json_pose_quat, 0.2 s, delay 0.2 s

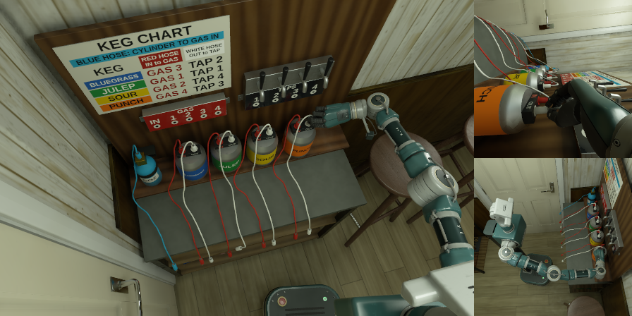R 716 35 1045, 48 62 -63, -57 76 32, 0, tips 12 38 124, 24 55 126, 7 51 125, -10 41 63, -21 39 57. Base. Camera 100 344 2057, 42 -2 -91, -5 -100 0
{"arm": {"position": [0.716, 0.035, 1.045], "rotation": [0.339, -0.220, 0.875, 0.268], "gripper": 0.000, "thumb": [0.012, 0.038, 0.124], "index": [0.024, 0.055, 0.126], "middle": [0.007, 0.051, 0.125], "ring": [-0.010, 0.041, 0.063], "little": [-0.021, 0.039, 0.057]}, "base": [0.000, 0.000, 0.000]}

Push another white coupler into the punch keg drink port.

{"arm": {"position": [0.716, 0.034, 1.034], "rotation": [0.336, -0.220, 0.877, 0.264], "thumb": [0.016, 0.045, 0.122], "index": [0.023, 0.049, 0.124], "middle": [0.006, 0.048, 0.124], "ring": [-0.010, 0.041, 0.062], "little": [-0.021, 0.040, 0.056]}}
